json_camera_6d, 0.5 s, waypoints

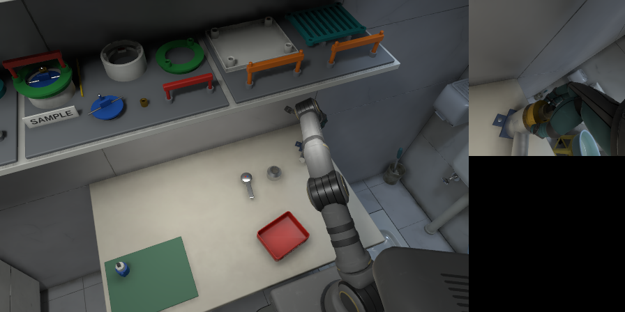R 295 -97 1227, -1 58 81, 75 -53 39, 39, tips 13 12 104, 19 64 105, 3 63 105. Base. Camera 1053, 1 -58 -81
{"arm": {"position": [0.295, -0.097, 1.227], "rotation": [-0.662, -0.612, 0.433, 0.749, -0.533, 0.393], "gripper": 0.039, "thumb": [0.013, 0.012, 0.104], "index": [0.019, 0.064, 0.105], "middle": [0.003, 0.063, 0.105]}, "base": [0.000, 0.000, 0.000]}

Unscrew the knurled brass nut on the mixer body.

{"arm": {"position": [0.294, -0.094, 1.227], "rotation": [-0.956, 0.237, -0.174, -0.294, -0.773, 0.562], "gripper": 0.024, "thumb": [0.015, 0.043, 0.096], "index": [0.017, 0.043, 0.099], "middle": [0.004, 0.052, 0.102]}, "base": [0.000, 0.000, 0.000]}
